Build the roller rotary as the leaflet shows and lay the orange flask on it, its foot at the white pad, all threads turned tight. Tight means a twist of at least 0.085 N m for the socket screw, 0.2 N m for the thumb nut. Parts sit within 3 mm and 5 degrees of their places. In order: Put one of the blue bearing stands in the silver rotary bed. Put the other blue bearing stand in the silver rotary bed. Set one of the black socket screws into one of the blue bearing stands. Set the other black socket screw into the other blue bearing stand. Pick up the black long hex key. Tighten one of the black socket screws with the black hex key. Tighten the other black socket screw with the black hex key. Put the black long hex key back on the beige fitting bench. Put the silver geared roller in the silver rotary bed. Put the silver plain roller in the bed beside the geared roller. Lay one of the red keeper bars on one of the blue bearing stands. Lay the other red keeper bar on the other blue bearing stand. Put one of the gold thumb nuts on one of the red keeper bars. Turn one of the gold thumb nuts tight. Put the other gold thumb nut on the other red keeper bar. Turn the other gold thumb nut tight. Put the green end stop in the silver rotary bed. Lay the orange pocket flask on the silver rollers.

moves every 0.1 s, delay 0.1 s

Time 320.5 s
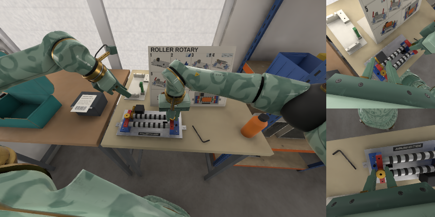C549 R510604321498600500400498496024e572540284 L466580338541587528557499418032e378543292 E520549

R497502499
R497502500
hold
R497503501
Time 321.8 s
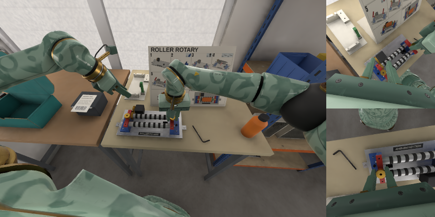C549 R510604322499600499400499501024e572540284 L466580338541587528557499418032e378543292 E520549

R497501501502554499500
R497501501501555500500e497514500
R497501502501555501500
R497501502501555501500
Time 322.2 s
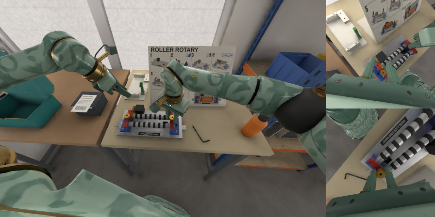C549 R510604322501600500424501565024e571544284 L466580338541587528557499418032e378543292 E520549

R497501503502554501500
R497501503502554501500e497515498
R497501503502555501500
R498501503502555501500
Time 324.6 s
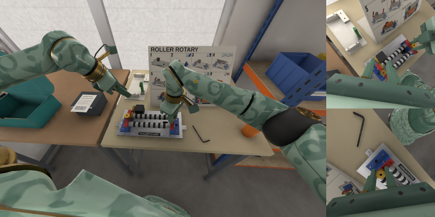C549 R511604322500600499441500419024e571555282 L466580338541587528557499418032e378543292 E520549

R500497501501477500500
R500496502501454500500
R500495503500447500500
R500495503500446499500
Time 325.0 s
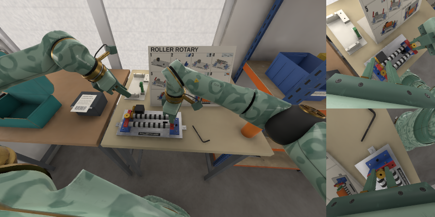C549 R511604322500600500472500404024e572552283 L466580338541587528557499418032e378543292 E520549

R500495504501446499500
R499495504501446500500
R499495504500446499500
R499495504500446499500
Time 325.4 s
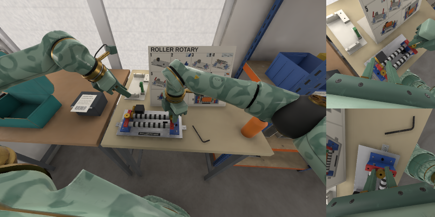C549 R511604323500600500551500414024e572546284 L466580338541587528557499418032e378543292 E520549

R498495504501446499500
R498495504501446499500
R497495504500446499500
R497495503500446499500
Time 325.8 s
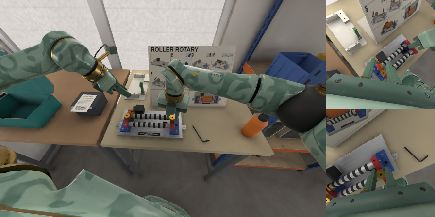C549 R510604323500600500599500488024e570540285 L466580338541587528557499418032e378543292 E520549

R497495503501446500500
R497495503501445500500
R497495502501445499500e497492500
R497495502501446499500
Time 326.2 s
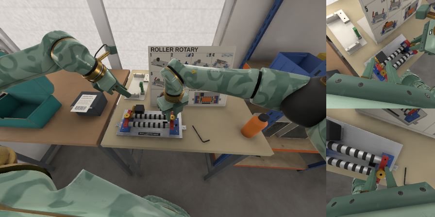C549 R509604323500600499582501557024e570536285 L466580338541587528557499418032e378543292 E520549

R497495502501446500500
R497495501501446500500
R498495501500446499500
R498495501500445499500
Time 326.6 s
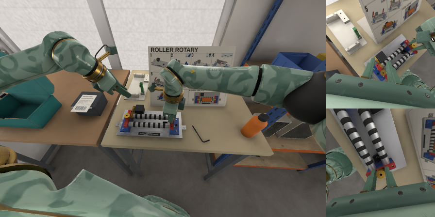C549 R509604322500600500515500599024e569534285 L466580338541587528557499418032e378543292 E520549

R498495501501445500500
R499495501500446500500
R499495501500446499500
R500495501501445499500
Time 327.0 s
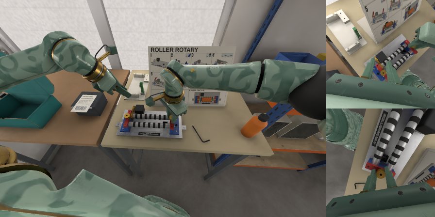C549 R509604322500600500438500578024e569530284 L466580338541587528557499418032e378543292 E520549

R500495501501445499500e500496500
R500495502500450499500
R500495502500469499500
R499495502501489500500
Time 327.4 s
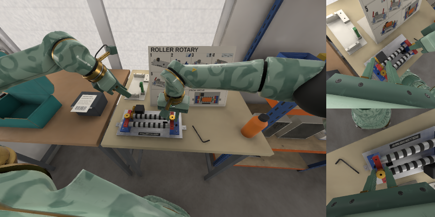C549 R510604321500600500400500504024e569528284 L466580338541587528557499418032e378543292 E520549

R499498502501498500500
R500500500
hold
hold
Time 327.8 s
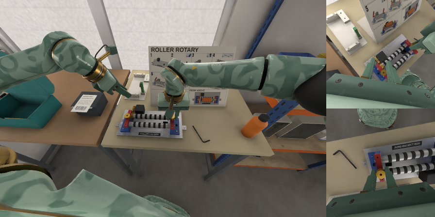C549 R510603322500600500400500499024e569528284 L466580338541587528557499418032e378543291 E520549

hold
hold
R501500498
R502501496
R500499500
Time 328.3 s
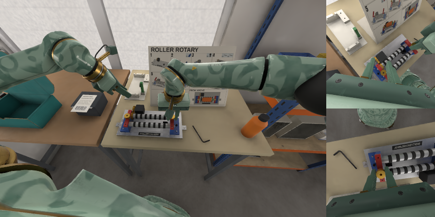C549 R510603321500600501400500499024e570528284 L466580338541587528557499418032e378543292 E520549

hold
hold
hold
hold
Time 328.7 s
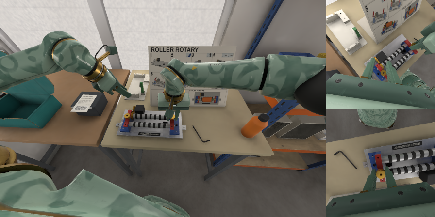C549 R510603322500600500400500500024e569528284 L466580338541587528557499418032e378543292 E520549

hold
R500501499
R499502499
R499502500
R500502500
hold
R501502500
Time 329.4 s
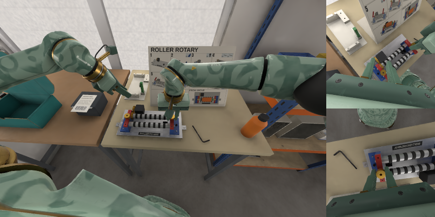C549 R510603322500600501400500500024e569528284 L466580338541587528557499418032e378543292 E520549

hold
R501502499
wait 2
R500502498
hold
R499502499
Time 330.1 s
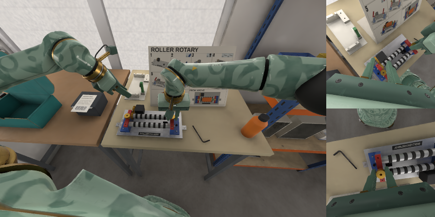C549 R510603322500600501400500500024e569528284 L466580338541587528557499418032e378543292 E520549

hold
R500502500
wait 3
R499502500
hold
hold
R500502501
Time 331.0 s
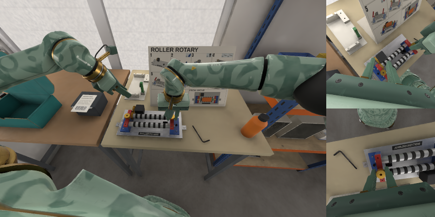C549 R510603322500600500400500500024e569528284 L466580338541587528557499418032e378543292 E520549

hold
R501502501
hold
R502502500
R502502499
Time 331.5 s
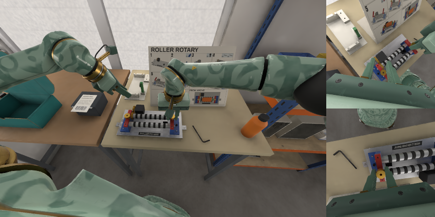C549 R510603322500600500400500499024e569528284 L466580338541587528557499418032e378543292 E520549

hold
R502502498
R501502497
hold
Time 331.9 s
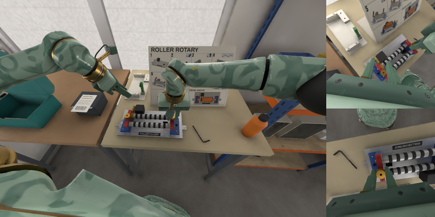C549 R510603322500600501400500499024e570528284 L466580338541587528557499418032e378543292 E520549

R499502498
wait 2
R498499500
hold
R498500501
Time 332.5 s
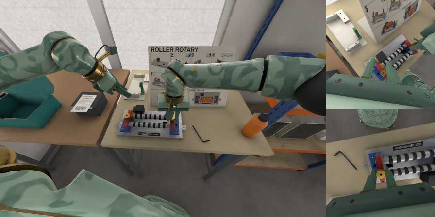C549 R510604321500600500400500500024e569528284 L466580338541587528557499418032e378543292 E520549

hold
R499499501
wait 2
R499500500501524501500
R498501500501548501500
